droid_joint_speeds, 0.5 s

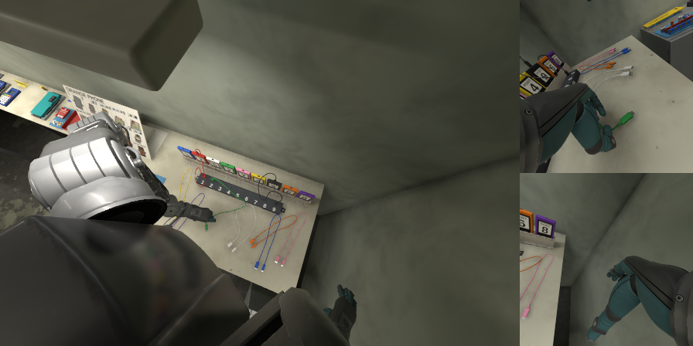R joints -54 12 4 142 5 -51 9, 251 -266 257, -1 0 -100, 100 0 -1, 96, tips 15 -12 123, 21 106 124, 4 106 125, -13 107 122. L joints -16 59 -81 92 82 29 -49, 16 252 23, -4 -9 -100, -73 68 -3, 11, tips 17 -28 106, 18 -65 108, 6 -44 74, -10 -40 66. Torso joints 696. Base. Camera 191 42 972, 19 25 -95, 80 -59 0

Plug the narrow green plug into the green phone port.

[0.00, 0.00, 0.00, 0.01, 0.00, -0.01, 0.00, 0.00, 0.000, 0.000, 0.000, 0.000, 0.000, 0.000, 0.000, 0.000, 0.000, 0.000, 0.000, 0.000, -0.09, -0.13, -0.01, -0.07, 0.22, 0.25, -0.04, 0.88, 0.000, 0.000, 0.000, 0.000, 0.000, 0.000, 0.000, 0.000, 0.000, 0.000, 0.000, 0.000, -0.002, 0.000, 0.000, 0.000]
